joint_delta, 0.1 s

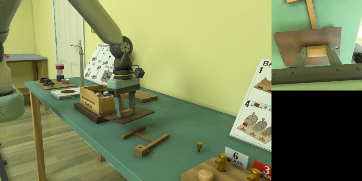R joints 70 40 33 109 142 -37 -109, 407 -358 72, 6 -8 -100, -99 -12 -5, 49. Torso joints 521. Camera -11 -947 332, 60 77 -24, 79 -61 3

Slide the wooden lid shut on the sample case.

R524494531492514473397490 T499
